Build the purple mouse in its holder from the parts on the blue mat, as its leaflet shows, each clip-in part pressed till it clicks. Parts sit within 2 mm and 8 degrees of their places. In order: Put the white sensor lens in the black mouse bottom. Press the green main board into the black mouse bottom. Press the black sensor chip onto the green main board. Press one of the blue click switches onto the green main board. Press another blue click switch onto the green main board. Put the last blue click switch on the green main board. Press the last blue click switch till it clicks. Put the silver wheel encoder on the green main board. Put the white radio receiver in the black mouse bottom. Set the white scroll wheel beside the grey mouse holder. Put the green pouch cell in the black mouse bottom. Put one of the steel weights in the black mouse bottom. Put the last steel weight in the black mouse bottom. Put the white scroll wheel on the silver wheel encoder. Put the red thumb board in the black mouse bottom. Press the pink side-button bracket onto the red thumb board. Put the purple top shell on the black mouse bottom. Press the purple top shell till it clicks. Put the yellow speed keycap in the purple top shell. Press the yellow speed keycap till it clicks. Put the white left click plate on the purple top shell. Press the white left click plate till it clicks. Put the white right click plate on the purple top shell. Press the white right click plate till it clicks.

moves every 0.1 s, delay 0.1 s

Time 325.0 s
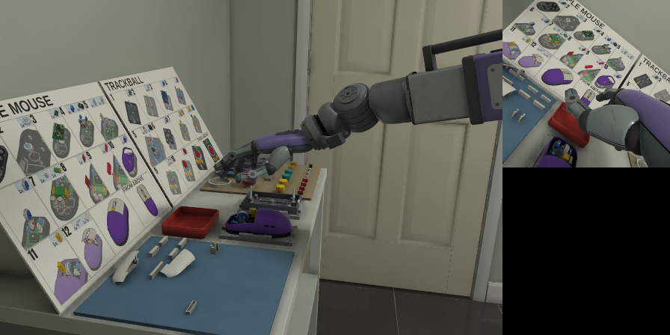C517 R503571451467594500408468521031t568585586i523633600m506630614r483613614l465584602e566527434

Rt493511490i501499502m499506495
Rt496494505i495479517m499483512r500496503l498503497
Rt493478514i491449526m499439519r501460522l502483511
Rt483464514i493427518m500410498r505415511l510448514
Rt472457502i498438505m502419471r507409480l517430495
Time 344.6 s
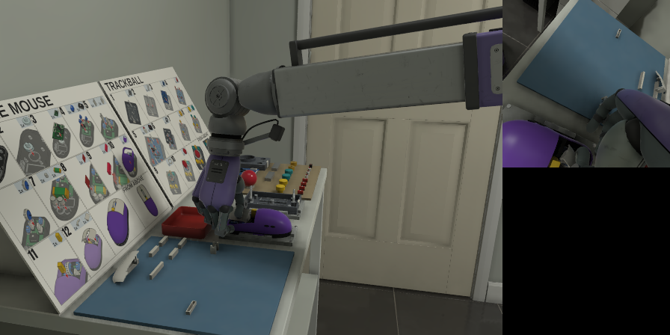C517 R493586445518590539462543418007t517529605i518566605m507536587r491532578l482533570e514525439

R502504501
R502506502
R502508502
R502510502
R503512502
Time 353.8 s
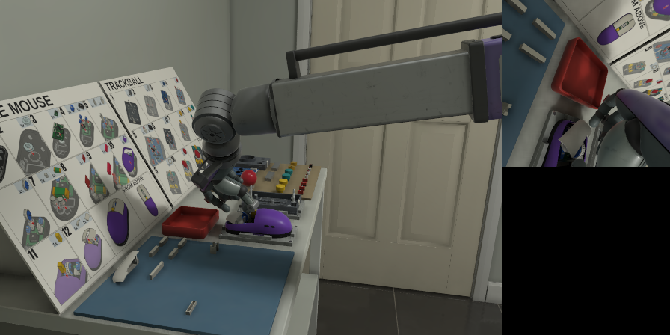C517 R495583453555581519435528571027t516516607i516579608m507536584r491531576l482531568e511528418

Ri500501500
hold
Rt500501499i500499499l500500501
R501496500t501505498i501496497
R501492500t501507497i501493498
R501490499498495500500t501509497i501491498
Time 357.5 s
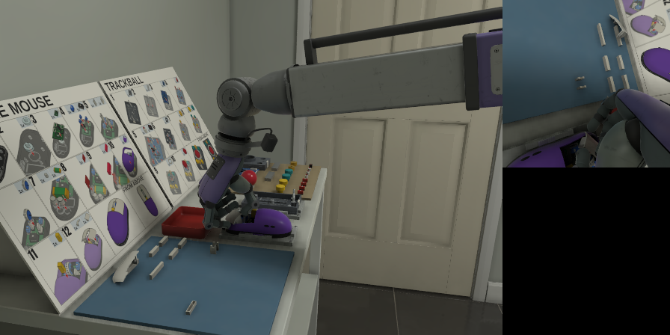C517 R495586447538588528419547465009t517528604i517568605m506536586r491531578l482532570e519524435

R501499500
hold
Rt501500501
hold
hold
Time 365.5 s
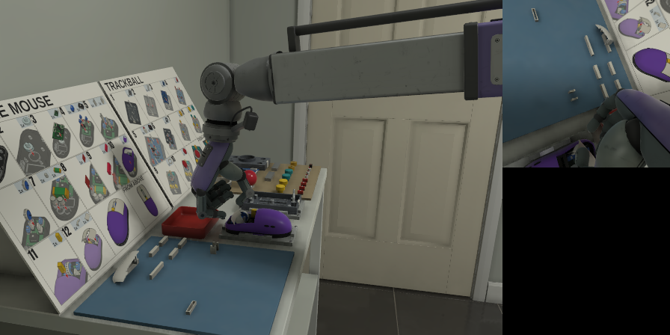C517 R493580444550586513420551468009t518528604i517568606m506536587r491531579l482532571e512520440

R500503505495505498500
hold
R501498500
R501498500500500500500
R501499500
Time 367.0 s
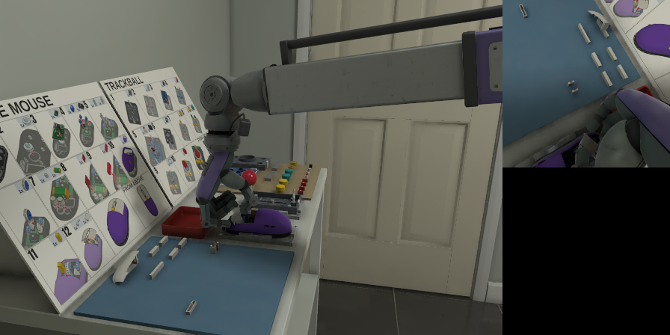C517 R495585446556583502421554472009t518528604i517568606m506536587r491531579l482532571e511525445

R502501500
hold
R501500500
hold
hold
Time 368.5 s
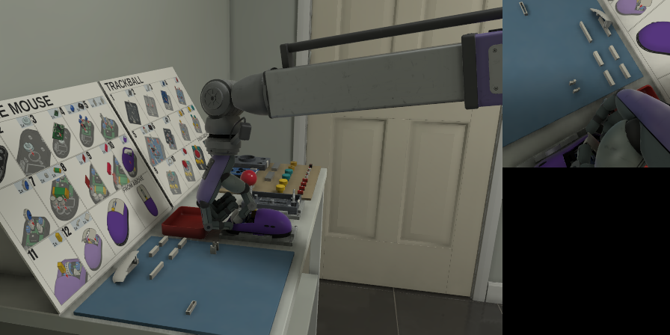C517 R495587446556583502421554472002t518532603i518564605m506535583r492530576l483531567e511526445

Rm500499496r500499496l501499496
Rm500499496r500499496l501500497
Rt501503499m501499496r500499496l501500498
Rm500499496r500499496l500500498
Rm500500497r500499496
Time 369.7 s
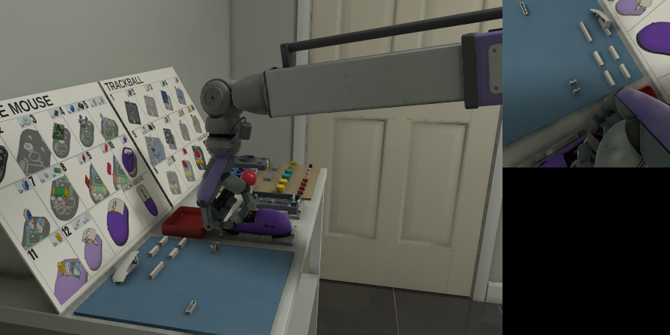C517 R496586446556583502421554472000t518533603i518564605m507532573r492529567l484531559e511526445

R502496501i501495498r500501498
R501496501t500502499l500500501
R501496501t500501499i501497499m500501501r500501499l500500502
R501495500i500497499m500501503r499500501l500500503
R501495500m500501504r499500502l500500504
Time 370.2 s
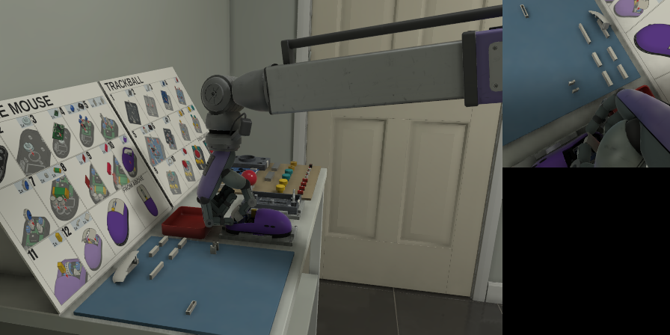C517 R496585446556583502421554472000t518533603i519563605m507533574r492529567l483531559e511525445

R501496500
hold
hold
hold
R501494499
R501490499500500501500
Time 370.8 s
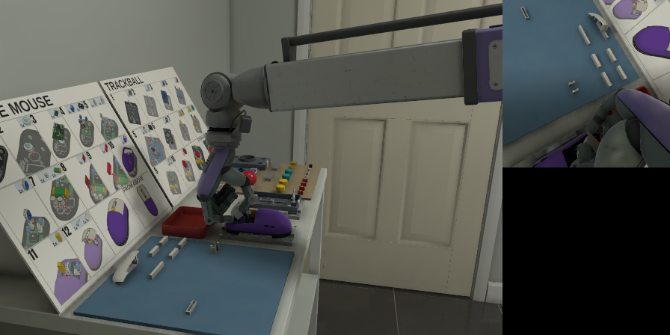C517 R496584446556583502421554472000t518533603i518563605m507533577r492529570l482531562e511524445

R502489497499497502500
R502490495498494504500
R501492490497492506500
R501494484496490507500
R501495480495489508500
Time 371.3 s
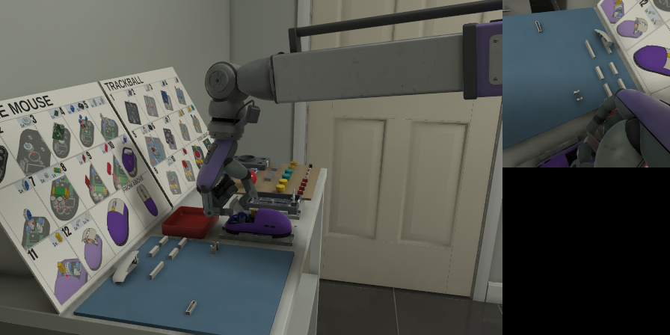C517 R495579443550586504420548463000t518533603i518563605m507533577r492529570l482531562e513520444

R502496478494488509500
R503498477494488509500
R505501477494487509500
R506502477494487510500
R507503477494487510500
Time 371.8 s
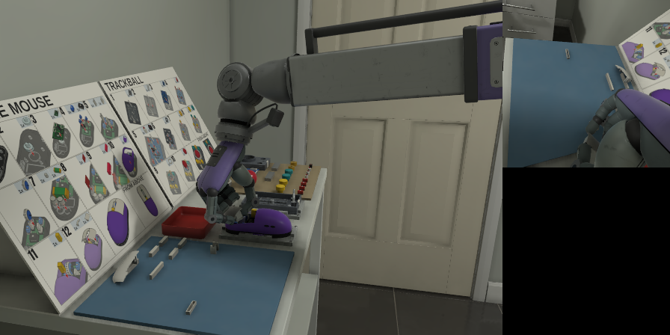C517 R496579431535594505425531442000t518533603i518563605m507533577r492529570l482531562e519520438

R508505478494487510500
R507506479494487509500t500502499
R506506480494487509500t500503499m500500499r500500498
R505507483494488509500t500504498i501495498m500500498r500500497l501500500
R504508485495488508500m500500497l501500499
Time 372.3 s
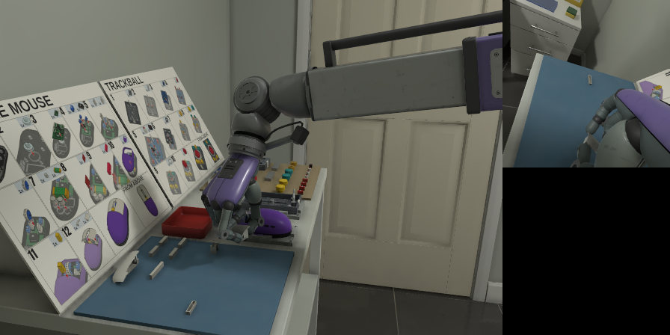C517 R498582419517599501438512423000t518533604i518563605m507533577r492529570l482531562e526525432

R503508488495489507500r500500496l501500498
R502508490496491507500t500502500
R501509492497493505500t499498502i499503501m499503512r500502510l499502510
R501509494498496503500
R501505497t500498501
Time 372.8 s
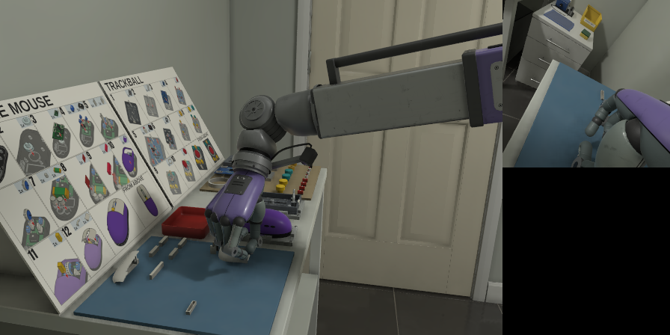C517 R498588413506600497451500413000t517535603i519560604m506534581r492530573l482531565e528531431

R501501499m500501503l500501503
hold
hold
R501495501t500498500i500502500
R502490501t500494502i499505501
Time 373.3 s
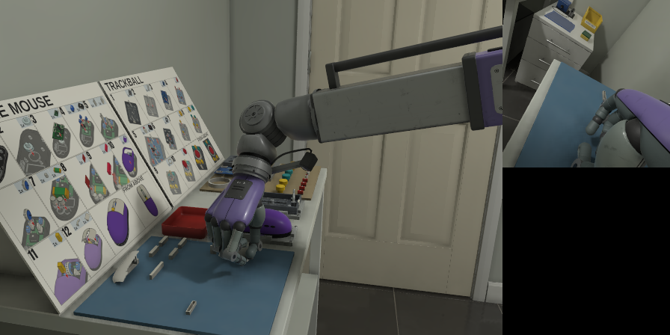C517 R498589413505600496451499413000t518534604i518562604m506536586r492531578l482532570e528533431

R504486504t500494500i499506501
R506484507
R508485511i500502500
R509488513
R507492509
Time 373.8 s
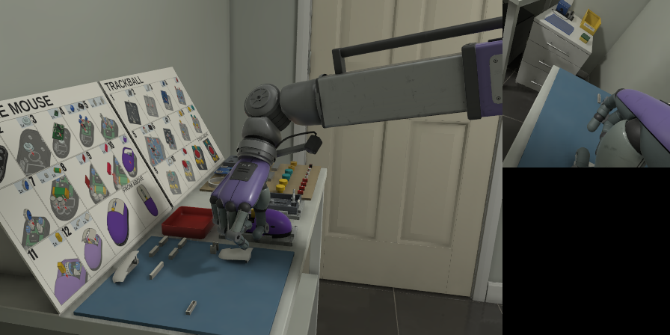C517 R501582416505600496451499413009t518528604i518568605m506536586r492531578l482532570e530528433

hold
hold
hold
R496499503505501496500
R492499505511502492500
R491499506513502490500
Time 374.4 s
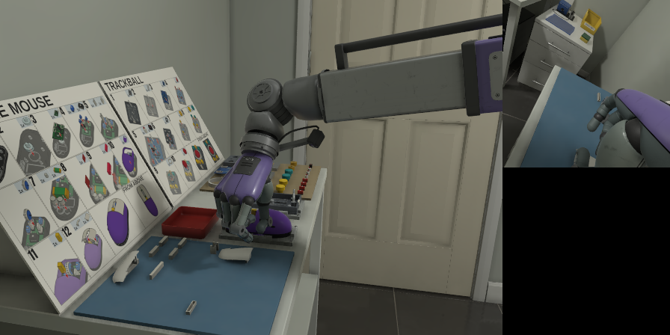C517 R501581418507600498451502413009t518528604i518568605m506536586r492531578l482532570e530525434

R492500506513502489500
R492502505513502489500
R492505504513503489500
R493507504513503490500
R495508503512502490500
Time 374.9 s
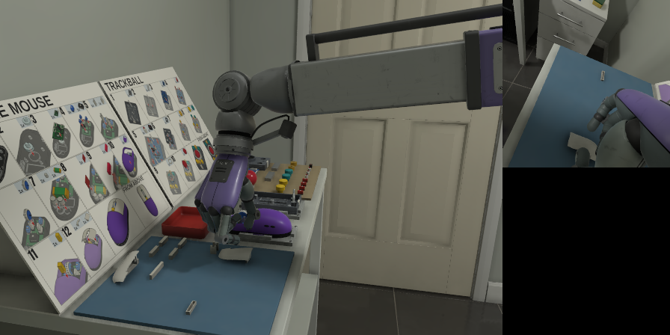C517 R497582422527594520451532419009t518528604i518568605m506536586r492531578l482532570e517522427

R497505501507501494500
R499501501503500498500
hold
R502498500
hold
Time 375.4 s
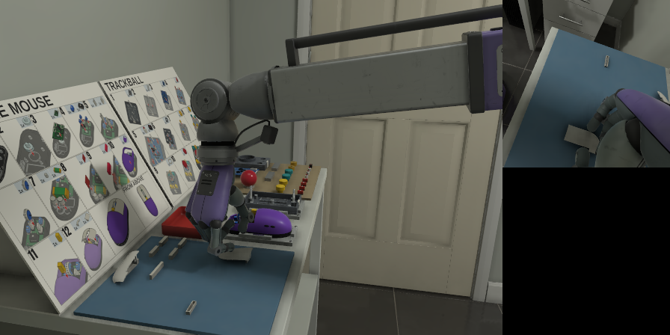C517 R495584423536588530453546424009t518528604i518568605m506536586r492531578l482532570e511524423

hold
R503504499
R505508498500501500500
R504509498
R502508499
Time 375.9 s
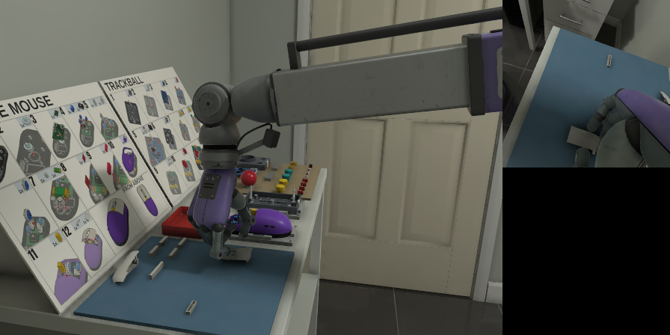C517 R496586422537588530453546425009t518528604i518568605m506536586r492531578l482532570e512525422

R501507500
R501505500
R501503500
R501502500
hold
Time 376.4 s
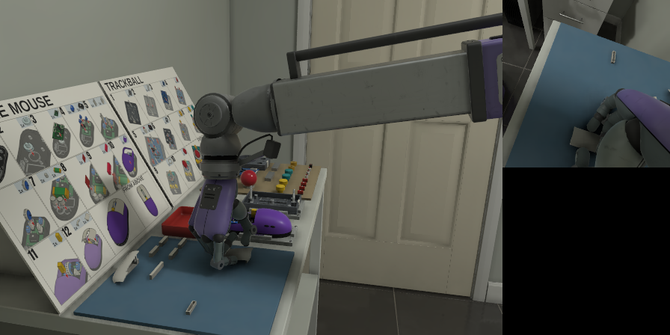C517 R497590422537588530452546425009t518528604i518568605m506536586r492531578l482532570e512528422

hold
hold
Rt500503500i500497500
R501500501t500505500i500496500
Rt500503500i500498500
Rt500502499i500498499r500500499l501500500
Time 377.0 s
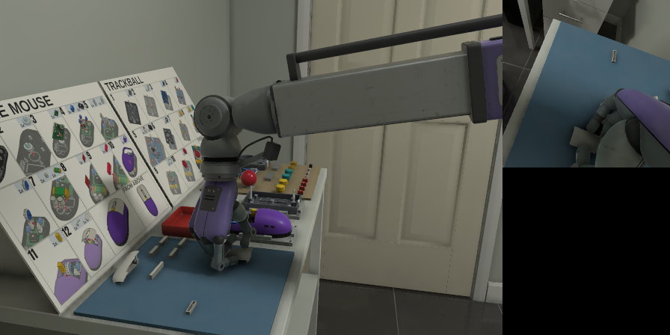C517 R497590422537588530452546425006t518530604i518566605m506536586r492531578l482532570e512529422

Rt500503498i500497498m500499497r500499496l501499497
Rt500504498i501496498m500498496l501499496
Rt500504499m500498496r500499496
Rm500499496r500499496l501500497
R502497500m500499496r500499496
R502494500500499500500r500499496l501500498
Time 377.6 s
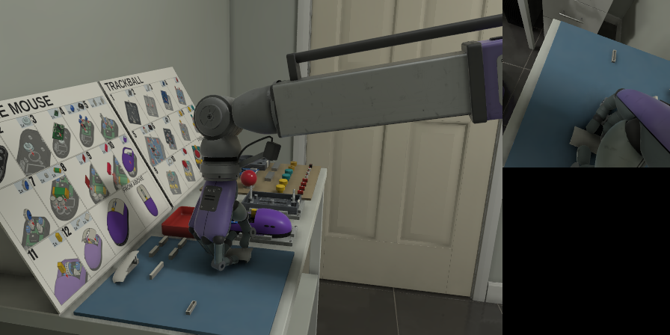C517 R497590422537588530452546425004t518530604i518564604m506534581r492530573l482531566e512529422

R501488500500498501500t501504499i500497500m500500498
R501482500500498502500
R502473503501497503500
R503464508501494503500t500504498i501496498
R504465519500493503500
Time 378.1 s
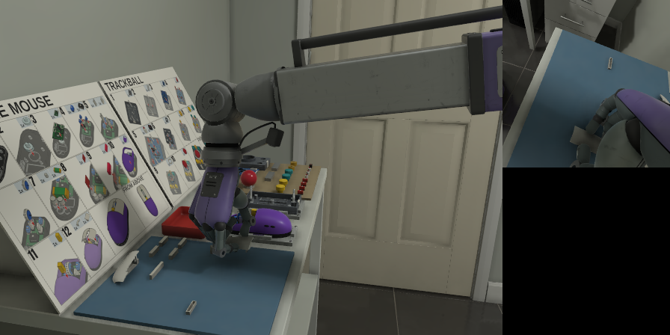C517 R496583423533589532454545424002t518532604i518564605m506534578r492529571l483531563e513522422

R504475534499493503500
R504489544498494501500
R503498548497494499500
R503508540497495498500
R502517528497497497500
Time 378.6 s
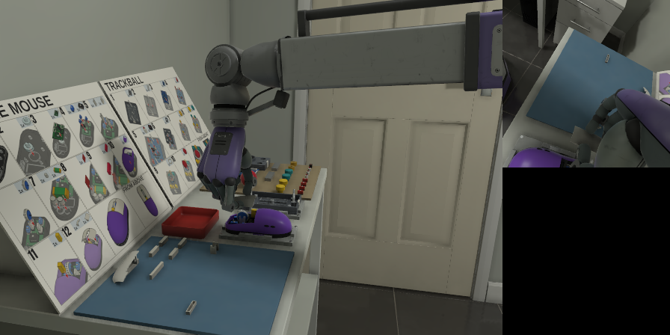C517 R498573440526591533462541417002t518532603i519564605m506534578r492529571l483531563e515514438

R501520515498498497500
R501518507499499498500
R502513501t500504499i500495498m500500499r499500498l501500500
hold
R501500500500500500500
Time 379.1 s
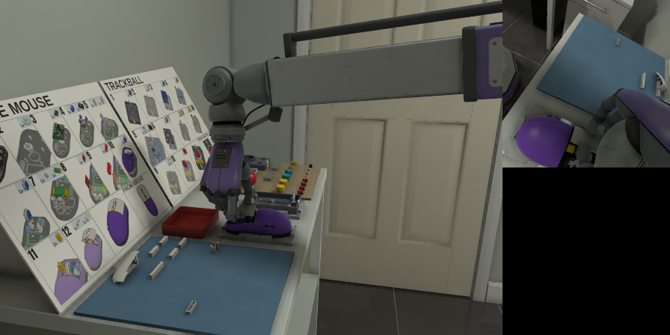C517 R498582448529591531466540415002t518532603i518564605m506534578r492529570l483531563e512522446

Rr500500498l501500500
hold
R501499500499499500500m500499499r500500497l501500499
R502500501497499499500m500499498
R502501501497499498500r500500497l501500499
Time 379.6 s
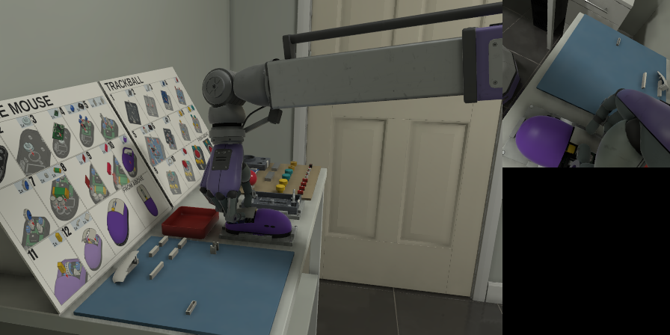C517 R498582448529591530467539414001t518532604i518564605m506534577r492529569l483531562e511523447

Rm500500498
Rr500500497l501500499
Rm500500498
hold
R501499500503500500500
R501499499507500500500
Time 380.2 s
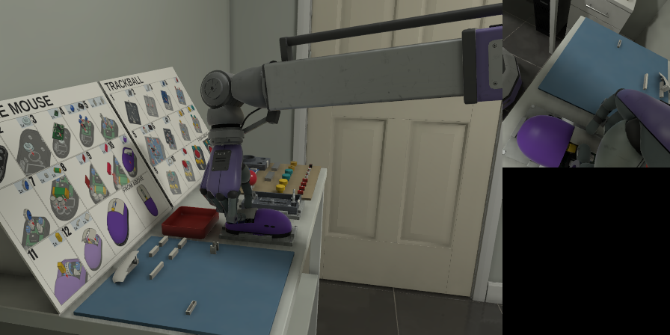C517 R498583448531591528469538413001t518532604i518564605m507533573r492529566l483531560e510524448

R501500499508500499500i501496498
hold
R501500500502500500500
R501500499
R501500499499500501500
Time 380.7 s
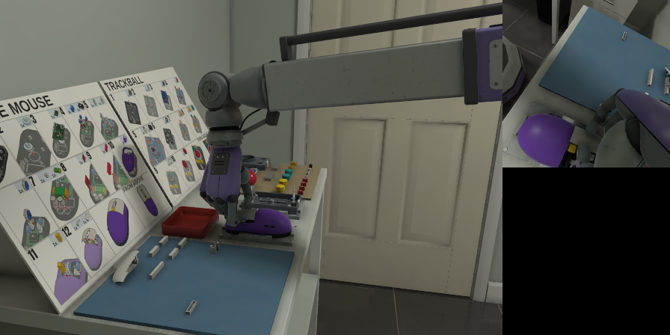C517 R498583448532588536469546417001t518532604i518564605m507533573r492529566l483531559e510523444

R501499500496499501500
R501499501494499501500
R501500502494500502500
R502500502496500501500
R502499501498500501500
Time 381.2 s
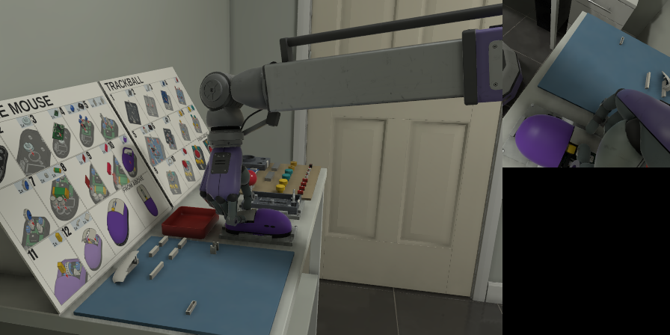C517 R498584448530591531469539414001t518532604i518564605m507533573r492529566l483531559e511524447

hold
hold
hold
R501500500499500499500
hold
R501500500499499499500
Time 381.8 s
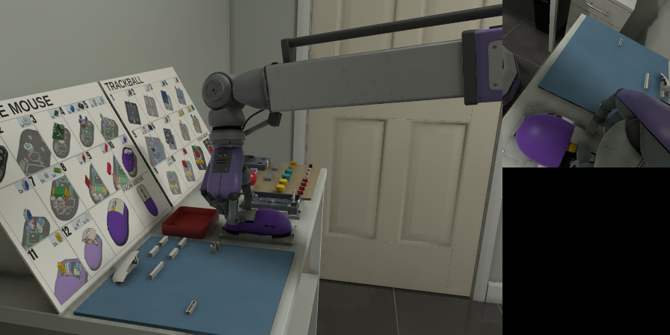C517 R498584448529591529469537413001t518532604i518564605m507533573r492529566l483531559e511524448

R501500499
R501500500500499500500
hold
hold
hold
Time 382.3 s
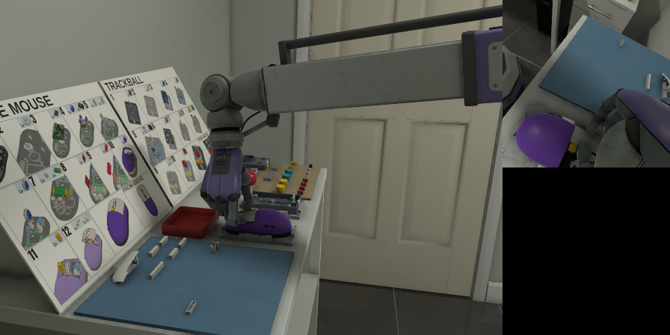C517 R498585448530591528470537412001t518532604i518564605m507533573r492529566l483531559e510525448

Rt500502500i500498499
Rt501500500i500499500r500499500l500500501
Rt500499500i500501500r499500500l500500501
Rr500501500l501500500
Rt500498500i500502500r500501500l501500500
hold
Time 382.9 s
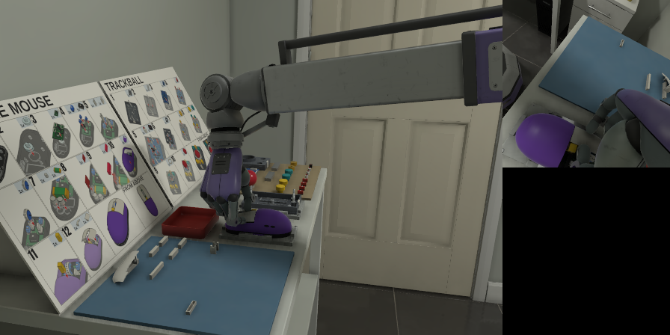C517 R498585448530591528470537412002t518531604i518565605m507533573r492529567l482531560e510525448

R501498500m500500501
R501495500m500501507r499500503l500500502
R500495498502499502500m500502510l500499505
R497497495505497506500m500503508r499500503l500501508
R494500492507495509500m500501503r500501503
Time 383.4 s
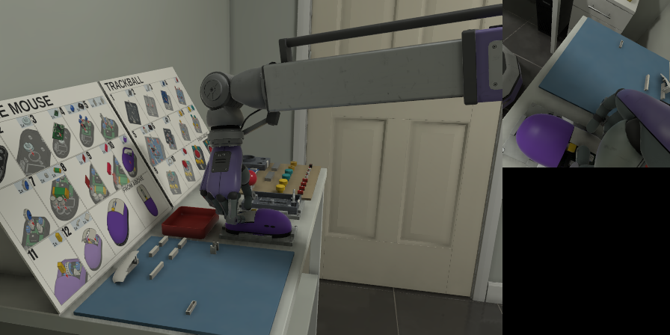C517 R498584448529591529470538412005t518530604i518566605m507534580r492529569l482530562e510524448

R493502492507495511500t499500500m500501503r500501503l500502505
R495503494506496509500m500501503r500501503l500502504
R498502496r500501503
R500502499m500501502r500501503l501501502
hold
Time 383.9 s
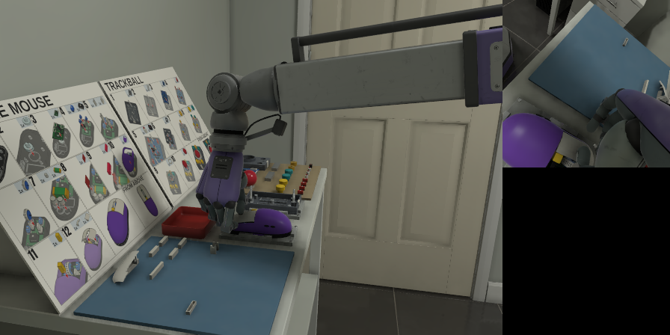C517 R494585445514591540471543414006t517530604i518566605m507536585r492531576l481532569e514523439

Rl501500501
R502498500
hold
hold
hold
R501502500
